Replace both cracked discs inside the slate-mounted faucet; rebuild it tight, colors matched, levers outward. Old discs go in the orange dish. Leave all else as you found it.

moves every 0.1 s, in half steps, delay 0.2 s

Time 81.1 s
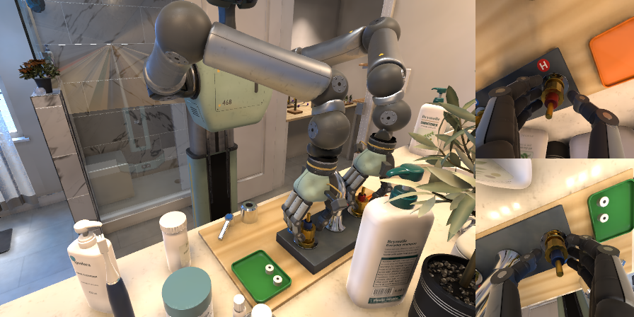C525 R542596367492600500401492494041t500470645i523528646m500529647r477528647e479496374 L586594394492600502598508481041t500530645i523472646m500471647r477472647e606491459

R497496501500606500500e493506496 L497498501500608500500e479504477
R496498500501610498500 L497498501500608500500e479504477
R496498500500608500500e481516488 L494500501500606500500e480500480
R496500500502610501500e484508492 L496498500500610500500e484500485
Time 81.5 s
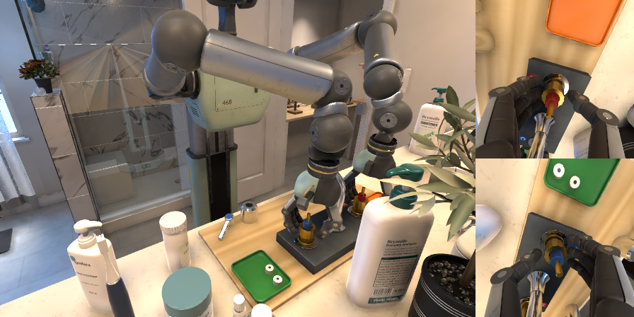C525 R542596367494600505427492567041t500470645i523528646m500529647r477528647e476498373 L586594393496600507553508416041t500530645i523472646m500471647r477472647e601490456

R497498501500606500500 L496498502500608500500e486498489
R496498502500608500500e475518487 L497498505501608503500e491498492
R495498504500608500500e476510489 L497498505499608502500e496500495
R495498504500610500500 L498500503500610500500e497498498
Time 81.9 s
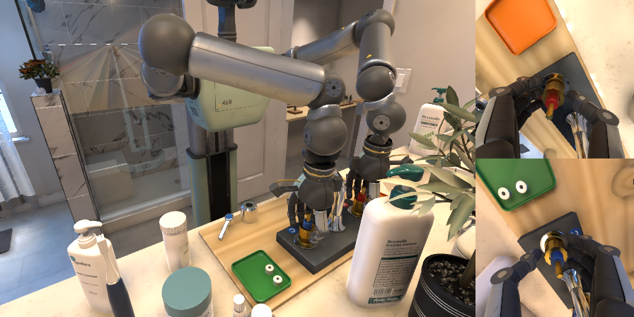C525 R541596367500600508499492600041t500470645i523528646m500529647r477528647e471500370 L585594393502600508475508404041t500530645i523472646m500471647r477472647e599489454

R498498503501606498500 L498498503500606500500e499498502
R498500503501606498500e484510495 L497498505500606500500e504496505
R496500502500608500500e491498499 L498498503499608502500e509498508
R498496506500610500500 L500498504501610503500e510498511
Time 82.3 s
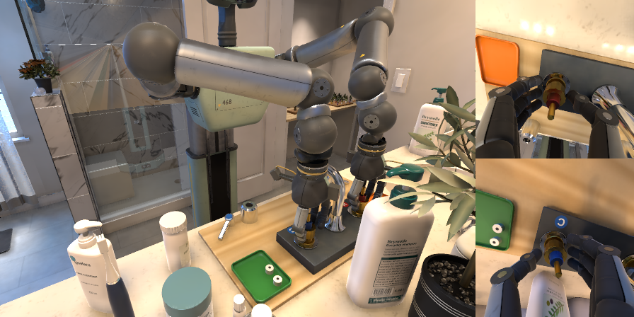C525 R541596367506600506572492569041t500470645i523528646m500529647r477528647e465503368 L585594394508600504413508452041t500530645i523472646m500471647r477472647e599488455

R500498507502610501500e500500500 L500498507502608501500
R500498504502600501500 L501498506500600500500
R498498503500560500500e506500502 L501498503500562500500
R498500503500522500500 L500500504500522500500
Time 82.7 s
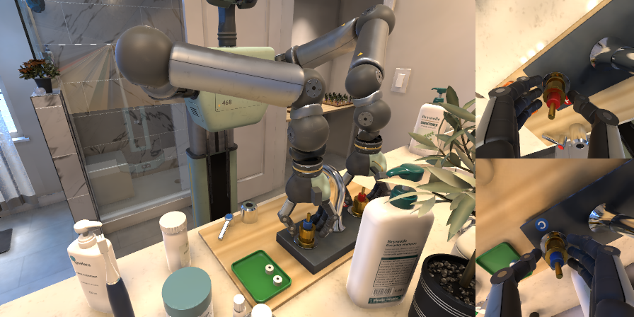C525 R541596367508600499600492495041t500470645i523528646m500529647r477528647e465503368 L585594394508600498405508531041t500530645i523472646m500471647r477472647e600485458

hold
R499498502
Rt500502500i500499500m500498500r500498500 Lt500498500i500501501m500502500r500502500
Rt500505500i500496500m500495500r500495500 L499498502t500495500i500504501m500506500r500505500
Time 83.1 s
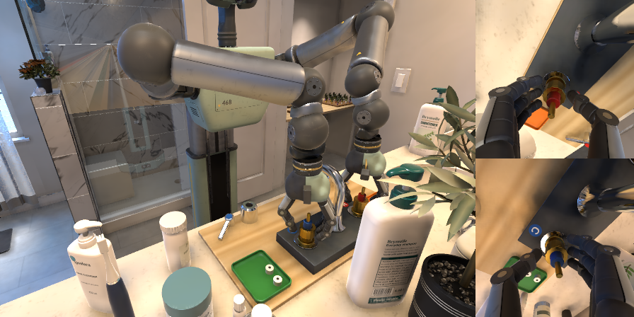C525 R541596367508600498597492477041t500470645i523528646m500529647r477528647e465502368 L585594394507600496413508548041t500530645i523472646m500471647r477472647e600484459

Rt500505500m500495500 Lt500495500
Rt500505500i500496500m500498500r500495500 L499498502500498500500t500495500i500506500m500506500r500505500
R499498502500496500500t500505500i500496500m500500499r500495500 L499498502500496500500t500499500i500506500m500501500r500505500
R497498501500488500500t500505500i500496500r500496500 L499498502500488500500t500495499i500503499m500504499r500502500
R497498501498474499500t500501500i500496501 L499498502500474500500t500484495i500506498m500509497r500506498
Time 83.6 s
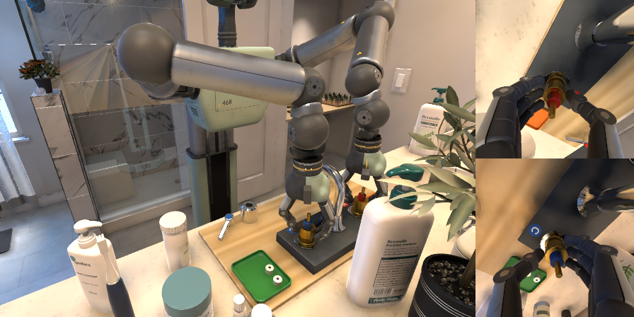C525 R541596367508600498597492477034t500475645i523524646m500526647r477522647e465502368 L585594394507600496412508547033t500526645i523477647m500476647r477478647e600484459

R500498500498442499500t500509497i500497499m500493499r500496499 L497498501500442500500t500475490i500510496m500514495r500510496
R500500500500410500500t500518493i500493497m500487497r500492497e507486504 L498498499498410499500m500515495
R501500498500396500500t500522490i500492496m500485496r500490496 L502498497498394499500i500507498m500517495r500507498
R503498499500390500500t500518493i500495498m500487497r500494498 L504496498499390497500t500482493i500503500m500519495r500503500
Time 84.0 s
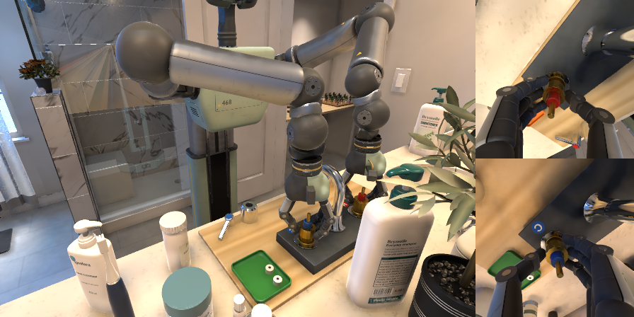C525 R540596367508600500599492509031t500478645i523519646m500526646r477518646e465500368 L584594394508600499402508517029t500522644i523485644m500475647r477486644e601487457

R504498500500390500500i500497500m500484497e525478513 L504496498499390497500t500484494i500502500m500518495r500500501
R505496503498392499500t500515495i500499501 L506496499498392499500t500485495i500501500r500498501
R506496506498390499500t500514495m500485496r500497499 L506496502498390499500t500487496m500514497e505528492
R506498506499392502500t500513495i500501500m500486496 L506498502500390500500t500488496i500499500r500498501e499510494
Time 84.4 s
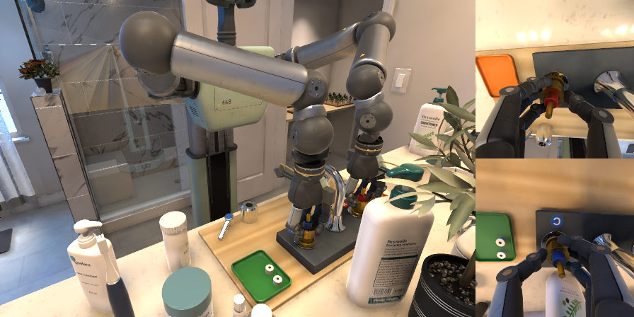C525 R540596366505600507561491579029t500480644i523513644m500527647r477515645e468496371 L584594393507600505421509440029t500521644i523486644m500474647r477489644e602494454

R505498508499390502500t500512496i500502501m500487497r500499500 L506498502500388500500t500489496m500515496r500498501
R502498508500392500500t500511496m500490497 L507496504499392497500t500490497m500514496r500498501e504508500
R502498508500392500500i500502500m500489497r500500501e533488519 L506498506499392497500t500491497i500499500r500498500e510510504
R501498510498392499500t500510496i500502500e529500511 L504498505499392497500t500492497r500498500e511508509
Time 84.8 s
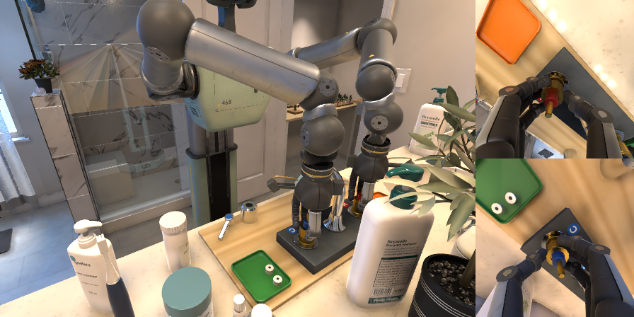C525 R541596366499600508484492598030t500479644i523514645m500526647r477514645e475490375 L585594393500600508490508401030t500522644i523485645m500474648r477487645e603496454

R501498510498392499500t500510497m500490498e525506509 L503498507500392500500
R501498510499392502500e524502511 L503498507500390500500e521516516
R498498511499390502500e521502508 L503498507500390500500t500490497e518508516
R498498511500390500500r500500499e515498507 L502498508499390497500t500489496i500501500r500501500
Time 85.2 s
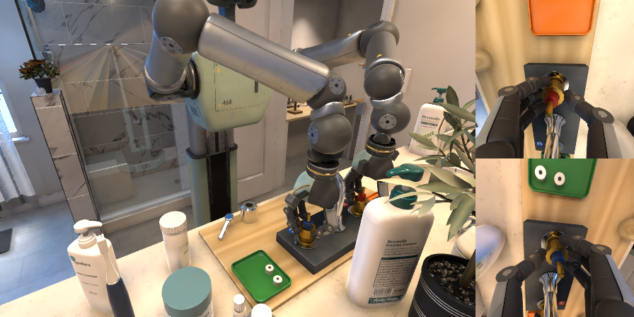C525 R542596366494600505418492556030t500478645i523516645m500526647r477515646e480489378 L586594393494600506565509424030t500522644i523485645m500475647r477485645e607498458

R496500510500392500500e508498505 L500498507499392497500t500488496m500514496e521518516
R495500508499390502500e506494506 L500498507500390500500m500515496e516508515
R495498508497392501500e501496503 L498498506500394500500i500501500r500501500
R493500507500390500500e494494501 L496498507501392498500
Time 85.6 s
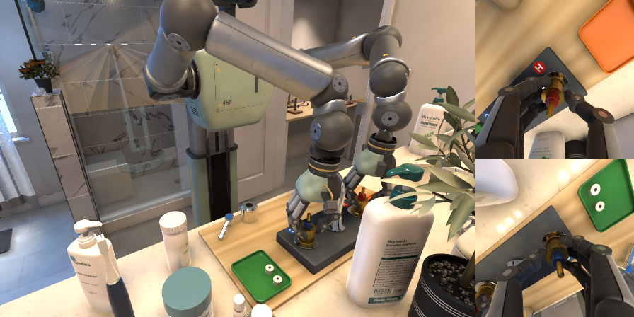C525 R542595367492600499403492478030t500479645i523516645m500526647r477515645e481488379 L586594394492600500600508496030t500522644i523485645m500475647r477486645e612500462

R492500505500392500500e489498495 L496498507501392498500t500490497e509506508
R492498505500392500500m500489498r500498500e489492498 L495498504499392497500e504498505
R491500504500390500500 L495498504499390497500t500491497m500514496r500499500e502502501
R492500502500400500500 L495498504500400500500m500515496e497496498
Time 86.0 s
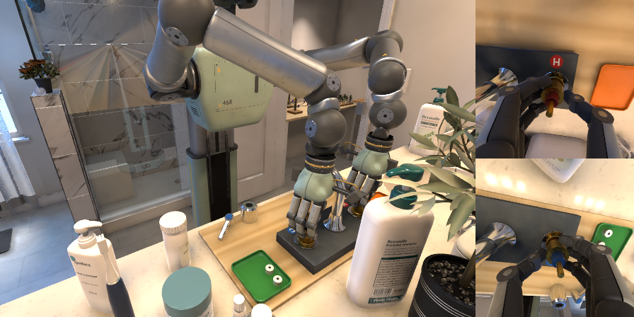C525 R542595368496600493450492414030t500479645i523516645m500527647r477515645e479485379 L586594394494600494571508570030t500522644i523485645m500474647r477486645e614501465

R494498501500438500500 L496498502500436500500m500514496
R496500500500478500500t500509497 Lt500492497i500499500
Rt500508497 Lt500493498r500499500
Rt500508498r500499500 L497498501500500500500t500495499i500498501m500512497r500498501
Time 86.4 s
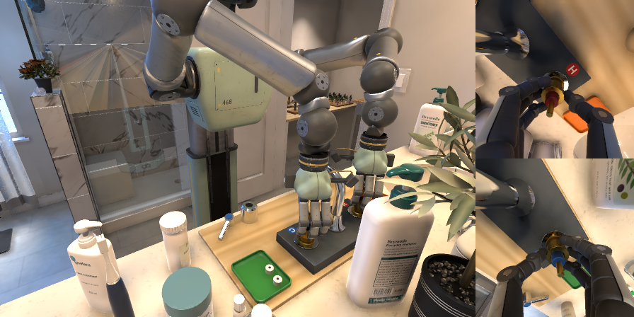C525 R541595368500600492506492400030t500479645i523516645m500527647r477514645e477482380 L586594395498600492520508598030t500522644i523486645m500474647r477485645e614501465

Ri500501501 Lt500496499i500497501m500511497r500497501
Rt500506498m500492498r500500499 Lt500498500i500498501m500508499r500498501
Rt500502499i500499500m500498499r500500499 Lt500499500i500500499m500503500r500501500
Rt500500499i500499499m500501500r500501500 L499498502500502500500t500499500i500501499m500499500
Ri500500499 Lt500500499r500501499
R497498501500504500500t500499500i500502500m500501500r500501501 L497500501500502500500i500499500m500499499r500499499
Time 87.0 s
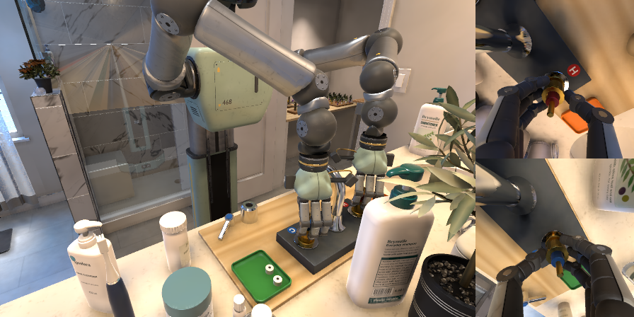C525 R541595368500600492506492400031t500478645i523516645m500527647r477514645e477482380 L586594394498600492520508598032t500524645i523484645m500474648r477484646e614501465

R499498502500512500500m500501500r500502500 L497500501500510500500t500501499
R499498502498526499500t500497500i500504500m500503500r500504500 L499498502500526500500t500503500i500497500m500497500r500496500
R499498502500558500500t500493500i500508501m500506500r500509501 L500498500500560500500t500507500i500491501m500495500r500491501
R502498501500590500500t500492500i500509501m500504500r500510501 L500498500500590500500i500491501m500496499r500490501e490482494
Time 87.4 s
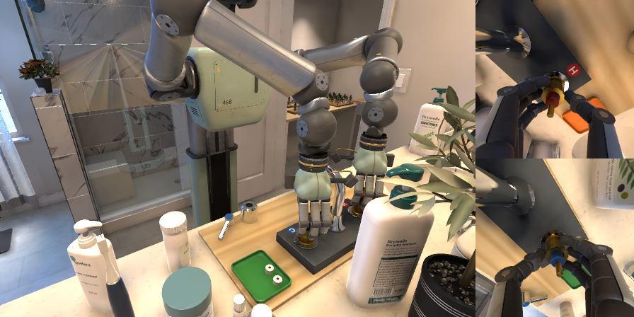C525 R541595368499600492499492400034t500476645i523517645m500528647r477516645e477483380 L586594394498600492527508596034t500524645i523483645m500473647r477483645e614500465

R502500501500606500500t500495500m500501499r500509501 L500498500499606502500t500504500i500492501m500499499r500492501
R502500501500608500500t500498500i500504501m500498499 L500498500499608502500t500501500m500502500
R500498500500608500500i500503501m500497500 L500498500500608500500i500497501r500498501e475478479
R498498499500608500500m500497500 L498498499500608500500m500502500
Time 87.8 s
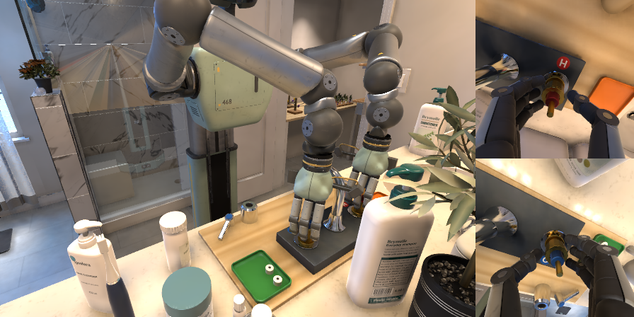C525 R542595367494600494437492423045t500470645i523526646m500532647r477526646e480489377 L586594394493600495581509558043t500530645i523474646m500469646r477474646e612497464

R497498498500608500500 L497498498500608500500
R498500499500608500500 L498498499500608500500e462472474
R497500501500608500500e499518494 L498498499500608500500e468484472
R497498501500608500500e496508495 L498496499500610500500e477502476
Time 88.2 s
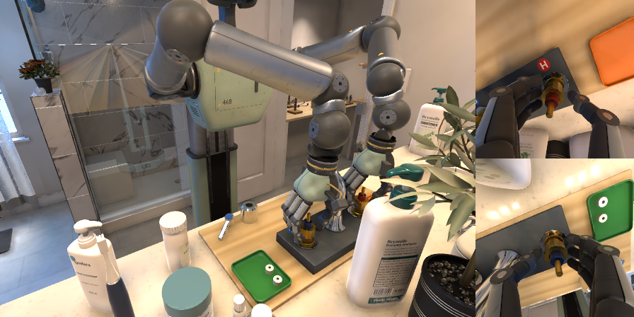C525 R542595367491600500401491493042t500470645i523528647m500529647r477528646e479496375 L586594394492600502598508481041t500530645i523472647m500471647r477472647e605491460

R498496499500608500500e491512492 L496498502502610501500
R498498499500608500500e487510491 L496498500502608501500e479504477
R496500500500608500500 L496498500499606502500r500499500
R494498501500608500500e479514489 L496500502499606502500e485502486
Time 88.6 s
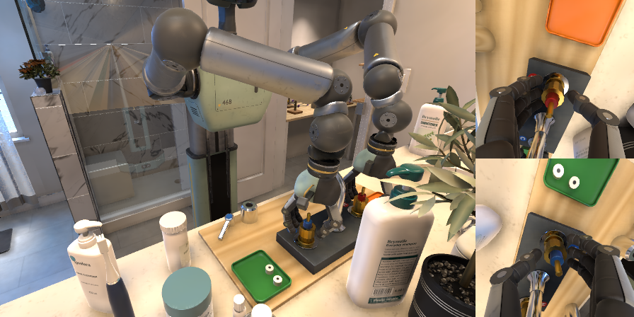C525 R542595367494600506427491568042t500470645i523528647m500529647r477528646e476497373 L586594394496600507553508415041t500530645i523472647m500471646r477472647e601490455

R496498502500606500500e478508490 L496498502500608500500e489502488
R496498502500608500500 L495498504500610500500e489500491
R496498502500608500500e478514490 L497498505500608500500e494500494
R495500504500608500500e481508493 L498500503500608500500
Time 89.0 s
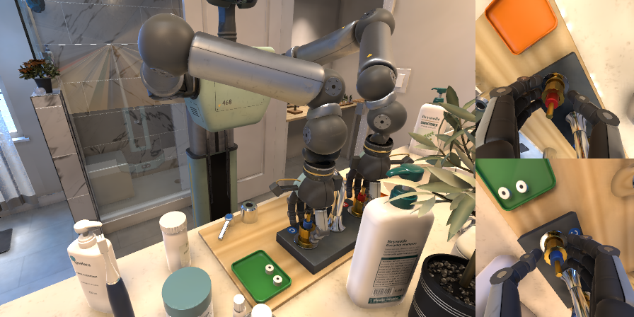C525 R541595367500600508499492600042t500470645i523528647m500529647r477528646e470500370 L585594393502600508475508404041t500530645i523472647m500471646r477472647e599489454

R498496503500608500500 L498498503501608503500e501496503
R497498505501608498500 L498498506502608501500
R498500503501608498500e489504495 L498500506500606500500e511502509
R498500503500606500500 L498498503499606502500
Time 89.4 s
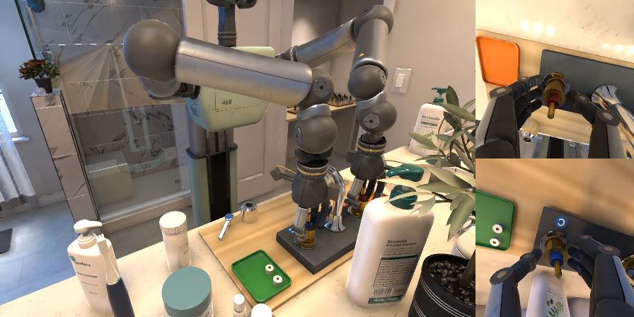C525 R541595367506600505573492568042t500470645i523528647m500529647r477528646e465503368 L585594394507600504412508453041t500530645i523472647m500471646r477471647e598487455

R498496506502608501500e503494502 L501498506501608503500
R498498506502602501500e505492503 L501498506500602500500
R500496504500564500500 L500498504500564500500
R499500502500522500500
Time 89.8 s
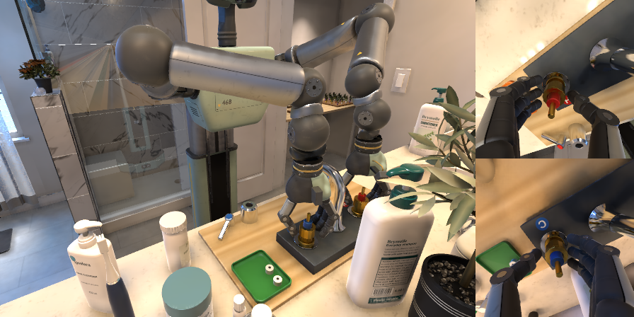C525 R541595367508600500600492495042t500470645i523528647m500529647r477528646e465501368 L585594394508600498405508531041t500530645i523472647m500471646r477471647e600484458

hold
L500500500500500500500
L499498502
Rt500502500i500498500m500498500r500499500 Lt500499500i500502500m500502500r500502500
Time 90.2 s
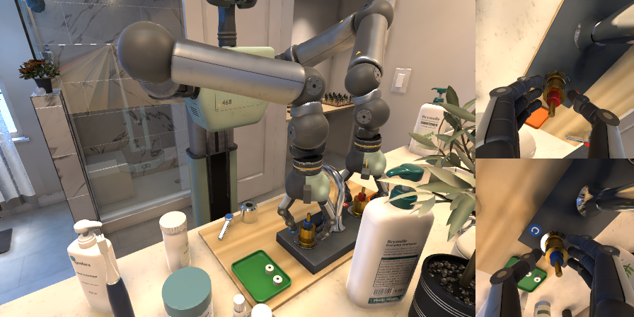C525 R541595367508600498597492476042t500470645i523528647m500529647r477528646e465502368 L585594394507600496413508548041t500530645i523472647m500471646r477471647e599483458

Rt500505500i500495500m500495500r500495500 Lt500496500i500505500m500505500r500505500
R498498503498498499500i500495500 Li500505500
Rt500505500i500495500m500499500r500495500 L499500502500498500500t500495500i500505500m500505500r500505500
R499498502500496500500t500505500i500495500r500495500 L499500502500496500500t500496500i500505500m500501500r500505500
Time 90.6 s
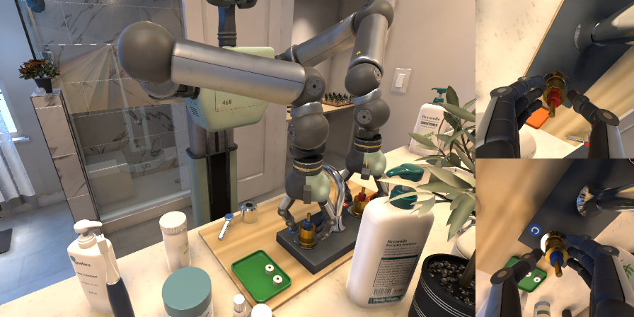C525 R541595367508600498597492477037t500472645i523525647m500527647r477525646e465502368 L585594394507600496413508548037t500528645i523475647m500474646r477474647e599483459

R499498502500488500500t500505500i500496500 L499498502500488500500t500501500i500501500r500501500
R499498502500476500500t500504499i500498499m500497499r500499499 L499498502498474499500t500491498i500504499m500506499r500504499
R499498502500442500500t500513495i500494498m500491498r500495498 L497498501498442499500t500480493i500509497m500512497r500509497
R500498500500410500500t500522490i500490496m500485496r500490496e506482506 L498498499500410500500t500479492i500509497m500512496
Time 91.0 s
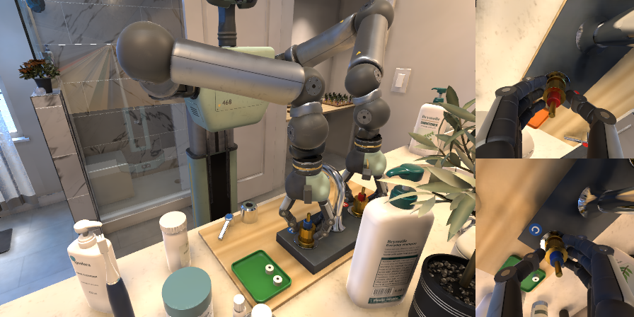C525 R541595367508600498598492484033t500476645i523520647m500527647r477520646e464501368 L585594394508600497409508541034t500526645i523479647m500475647r477478647e600484458

R501498498500396500500t500521491r500491497 L500498496500394500500t500485495m500512497
R504496498500390500500i500494498m500484496 L502498497498390499500t500485495m500515496
R506496502498390499500t500517493i500498500r500495499e526476514 L504496498498390499500t500484495
R506496502498392499500t500516494m500484496 L506496499499390497500t500483494i500504499m500517495r500502500
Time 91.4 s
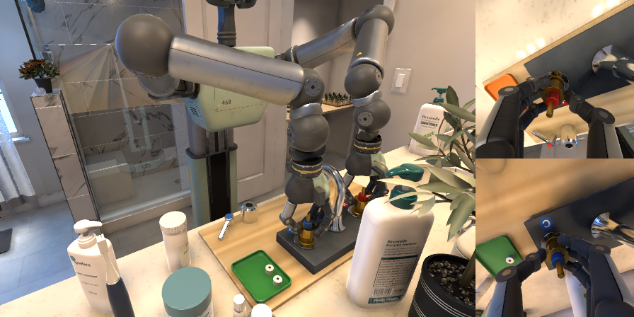C525 R540596367507600504588492547029t500480643i523511643m500527647r477516644e466498370 L584594394508600502403508477030t500522644i523486644m500474647r477487644e601490455

R507496504500392500500i500501501r500496500 L506496499499392497500t500482493i500505499m500518495r500503500
R506496506500390500500t500515495m500485497e540474523 L507498500498392499500t500484494i500504499m500517495r500501500e502516494
R507496507498388499500t500514495m500486496r500497499e544468528 L506498502498390499500t500485494i500503499
R506498509497390501500t500513495i500501500r500498499e539486520 L507496504498390499500t500487496i500502500m500513497r500498501e506510499
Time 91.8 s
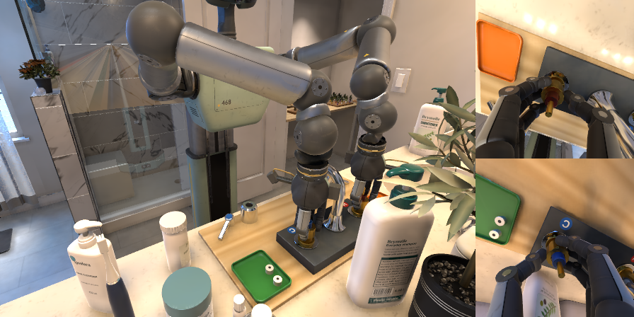C525 R540596366502600508525491596029t500479644i523510643m500526647r477515645e472492373 L585594393504600507451509413030t500522644i523486645m500474647r477489644e602495454

R504498509499390502500t500513496i500502501m500488497e533502512 L507496504500390500500t500488496i500501500m500514497e508508503
R504498509500392500500t500512496m500489497r500499500e530502512 L506498506501390498500t500489496m500515496e513512506
R502498511500392500500i500502501e526502512 L505498508499390497500r500498500e515510510
R501498513499392502500t500512496e526500512 L503498507498392499500t500490497i500501500e519514515
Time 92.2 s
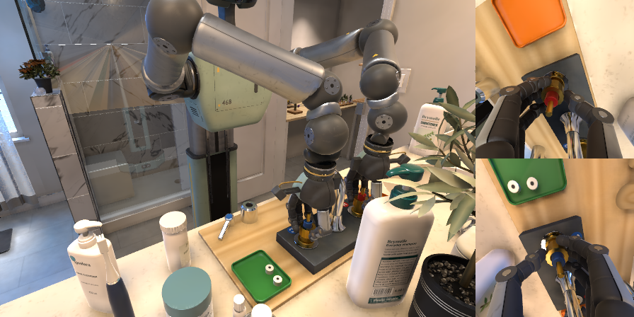C525 R541595366496600507446492584030t500478644i523512644m500526647r477515645e478489377 L585594393497600508530509405030t500522644i523486645m500474647r477488644e605497456

R500498512499390502500m500490498r500499500e521498511 L503498507500392500500t500491497m500514496e521514516
R500498512500390500500t500511496e515498507 L502498508500392500500e518510516
R497498512500390500500i500501500r500500499e510496506 L499498509501392498500
R495498511500392500500t500510497e503500502 L499498509501392498500e520520517
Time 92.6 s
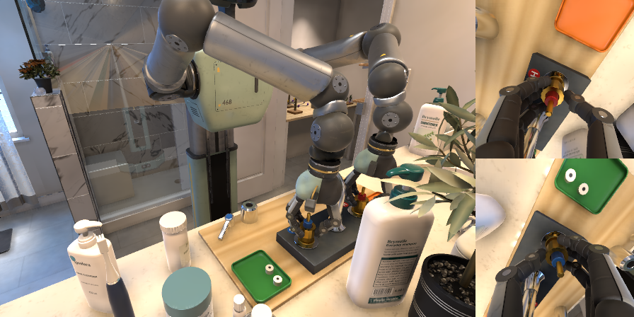C525 R542595366492600502402492518030t500478644i523513645m500526647r477515645e481488379 L586594393492600504590509457030t500522644i523485645m500474647r477486644e609498460

R495498508500392500500e501496503 L497498508498392499500t500490497e515508517
R493498507500390500500t500510497i500499500m500489497r500499500e494498498 L497498508498390499500e513508513
R493498507498390499500e493496500 L496498507501390498500e513512509
R492500505498392499500e487500494 L495498504501390498500e503504502
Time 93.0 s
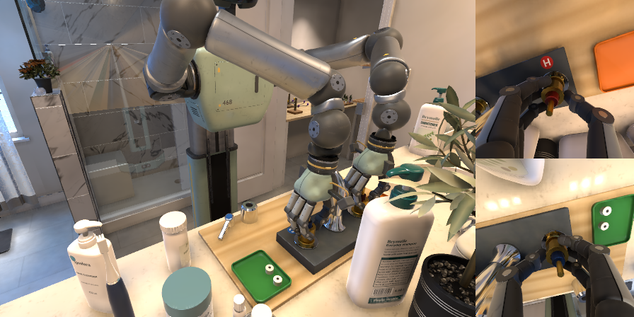C525 R542595367493600496420492441030t500479644i523514645m500526647r477515644e480486379 L586594394492600497593508536030t500522644i523486645m500474647r477486644e613501464

R492498505499392502500t500510497m500487497r500498500e486496496 L495498504500392500500
R493498503500400500500 L493498503500400500500e499504497
R494500501500436500500t500509497 L496498502500436500500
R494498501500476500500t500508498i500501500m500488497r500499500
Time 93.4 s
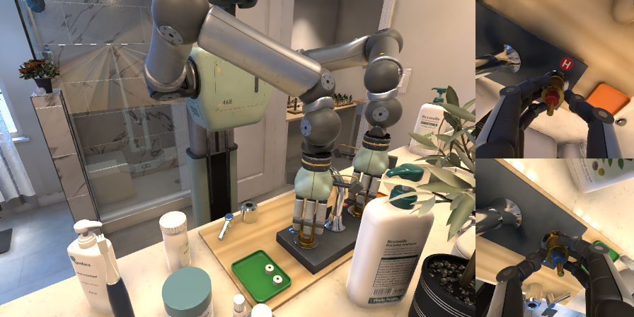C525 R542595368499600492487492401030t500479644i523513645m500527647r477515645e477484379 L586594394496600492538508592030t500522645i523486645m500474647r477486644e614502465

Rt500504499i500503501m500491498r500501501 L497498501500496500500
R497500501t500505499m500490498
Ri500501500
Rt500505499i500501500r500501500
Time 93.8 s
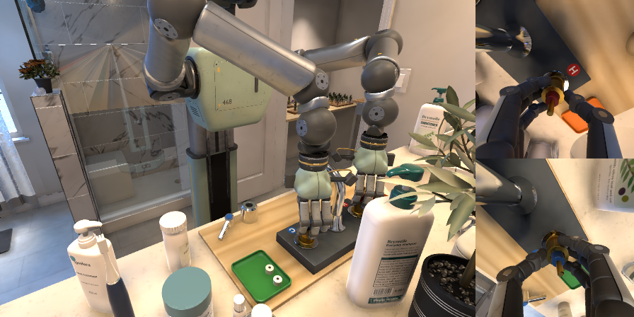C525 R541595368500600492506492401030t500479645i523514645m500527647r477515645e476484379 L586594395498600492520508598030t500522645i523486645m500474647r477486644e614502465

hold
Rt500503499m500495499 Lt500495499m500507499
Rt500501500i500499500m500501500r500499500 Lt500499500i500500501m500500501
Rt500499500i500501500r500501500 Lt500501500i500499500m500499500r500499500
R497500501500502500500 L497498501500502500500
R497498501500508500500t500499500i500502500m500501500r500502500 L497500501500508500500t500501499i500498499m500499499r500498500
R499498502498516499500t500498500i500502500r500502500 L497500501500516500500i500498500r500498500
R499498502498540499500t500495499i500506500m500505499r500505500 L499498502500540500500t500505500i500494501m500495500r500494501e493490496
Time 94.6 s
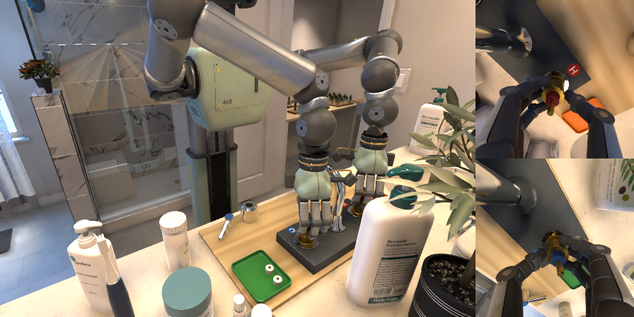C525 R541595368500600492504492400033t500477645i523516645m500528647r477517646e476484379 L586594394498600492522508597034t500525645i523485645m500473647r477485644e614502465

R500498500500576500500t500492500i500510501r500510501 L499498502500576500500t500506500i500489501r500490501
R502498501503600499500t500494500i500509501m500503500 L500498500500600500500i500490501m500498500r500490502
R502500501500606500500i500506501m500499500 L502498501500606500500t500502500e484480488
R500500500500606500500t500499500m500498500r500503500 L501498498500606500500i500497500m500502500r500496501
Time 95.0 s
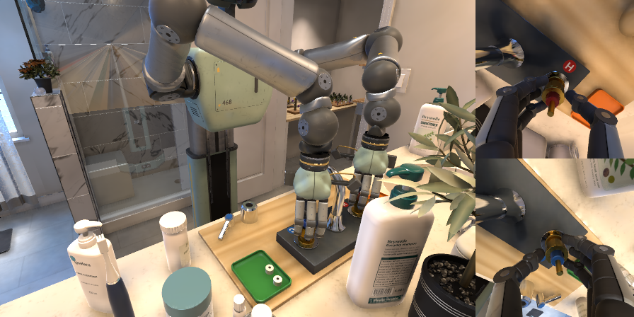C525 R541595368497600492463492408043t500472645i523523646m500532647r477523646e478488377 L586594394495600494560508580042t500529645i523477646m500469647r477478645e613499465

R500498500500606500500i500502500m500497500 L500498500500606500500i500498500m500503499
R498498499500608500500m500497500 L497498501499608502500m500502500e472478477
R497498501500610500500i500501500e506522494 L498498499499610502500r500499500
R497498501500608500500m500498500e504510498 L498498499500608500500
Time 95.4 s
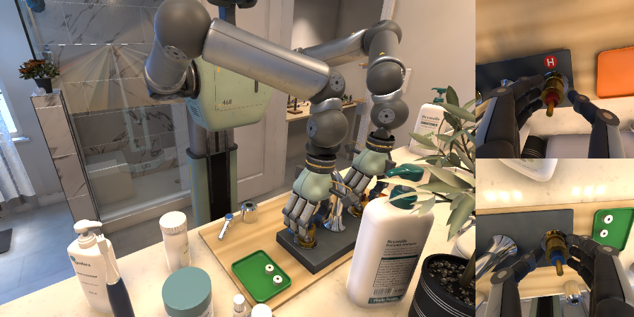C525 R542595367492600497407492463043t500470645i523527646m500531647r477528647e479494375 L586594394492600499599508512041t500530645i523472646m500471646r477473647e609493462

R498498499500608500500 L497498501500608500500e470490473
R497498498500608500500e494510494 L497498501500608500500e476500475
R497500498500608500500 L497498501500608500500e479504477
R498498499500608500500e487506491 L496498500500610500500e479506477
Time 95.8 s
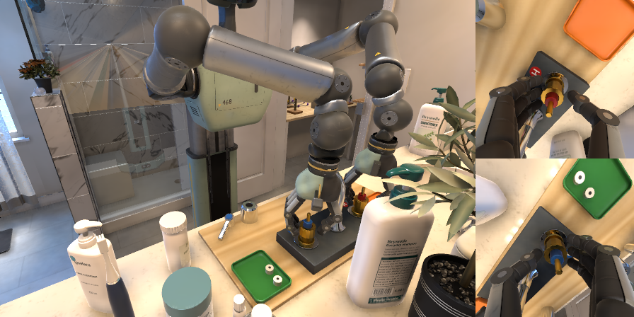C525 R542595367493600504410492542040t500470645i523528646m500528647r477528647e478497374 L586594394494600505576508436041t500530645i523472646m500471647r477472647e603490457

R494500501500608500500e482508491 L494500501502608501500e483504482
R497496501500608500500 L496498502500608500500e484498485
R496498502501608498500e477512488 L498498503499608502500e489500491
R496498502501608498500 L496498502501608503500
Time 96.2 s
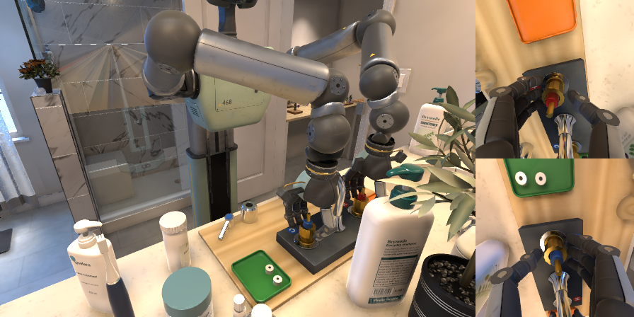C525 R541595367497600508469492595040t500470645i523528646m500528647r477528646e473499371 L586594393500600509505509401041t500530645i523472646m500471647r477472647e599489454

R496498502500608500500e477518488 L495498504500608500500e493498496
R495500504502610501500e482514491 L497498505500610500500
R495498504502608501500e484504495 L498500506500608500500e504498505
R497498505500610500500 L500498504499608502500
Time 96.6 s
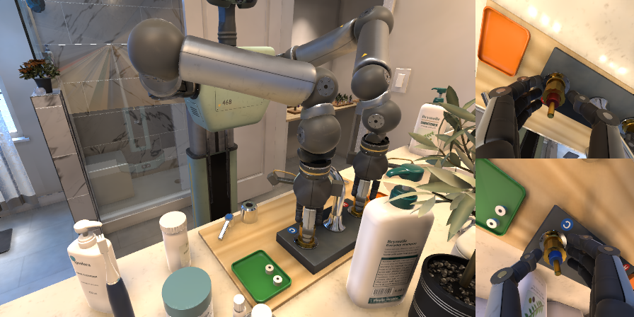C525 R541595367504600507548492587040t500470645i523528646m500528647r477528646e467501369 L585594393506600506431508428041t500530645i523472646m500471647r477472647e598487454

R498498506500608500500e490510496 L500498504501606503500e512502510
R500498504500608500500e500498500 L501498506500608500500
R500498504500606500500e505492503 L501500506500608500500e507490512
R498498506500582500500e508488505 L500498504500584500500
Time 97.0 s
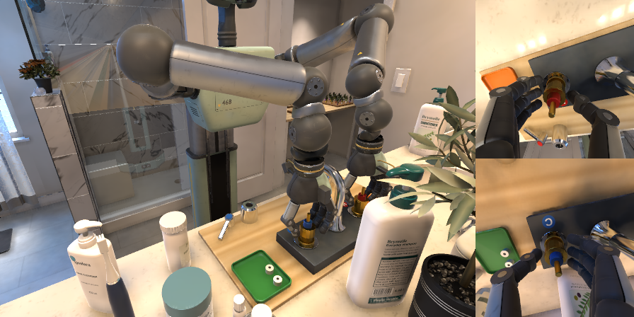C525 R541595367508600502597492524040t500470645i523528646m500528647r477528646e464502368 L585594394508600500400508502041t500530645i523472646m500471647r477472647e600486457

R498498503500540500500 L498498503502540501500
hold
hold
L499498502
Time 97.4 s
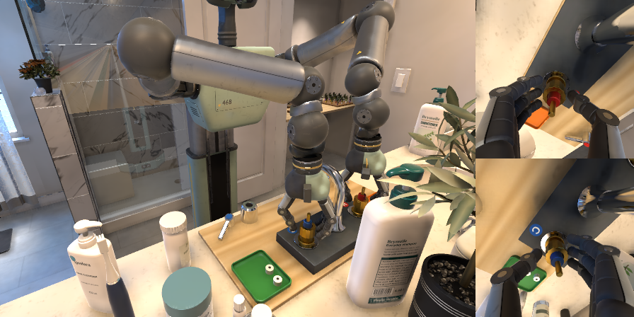C525 R541595368508600498597492477040t500470645i523528646m500528647r477528646e465500369 L585594394507600496413508548041t500530645i523472646m500471647r477472647e600484459

Rt500503500i500497500m500496500r500497500 Lt500497500i500503500m500504500r500503500
Rt500505500i500495500m500495500r500495500 Lt500494500i500505500m500505500r500505500
Rm500499500 Lt500496500m500506500
Rt500505500i500495500r500495500 L499498502498498499500t500496500i500505500m500506500r500505500
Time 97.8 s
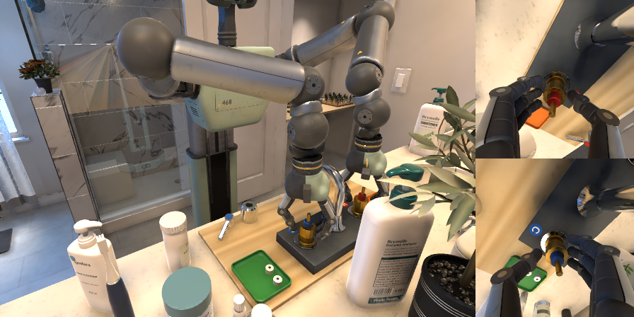C525 R541595367508600498597492477038t500471645i523527646m500527647r477527646e465500369 L585594394507600497413508548038t500529645i523473646m500473647r477473647e600484459

R499500502500494500500t500505500i500496500r500495500 L499498502498492499500t500501500i500504500m500501500r500505500
R499500502500484500500t500501500i500501500m500498499r500501500 L499498502500484500500t500496499i500501500m500503499r500502500
R499498502500458500500t500509497i500497499m500493498r500496499 L499500502500458500500t500485495i500506498m500509497r500506498
R500498500500422500500t500517493i500492497m500488497r500492497e504484505 L497500501500422500500t500475490i500510496m500514495r500510496
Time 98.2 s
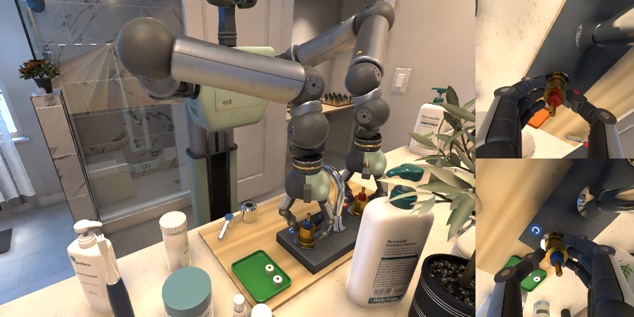C525 R541595367508600498598492480034t500476645i523521646m500528647r477521646e465500369 L585594394508600496411509544033t500527645i523479646m500476647r477479647e601485459

R499498497500400500500t500521492i500490497m500487497r500490497 L498498499500400500500t500474489i500511496m500516495r500511496
R502496497498392499500t500520491i500492497m500486496r500492497 L502498497498392499500t500477491i500508498m500519495
R504496500498390499500t500520492i500494499m500483496r500493498e522476514 L504498498499390497500t500480492m500521494
R506496502500390500500t500518493i500497500 L506496499499390497500t500482493i500502500r500501500
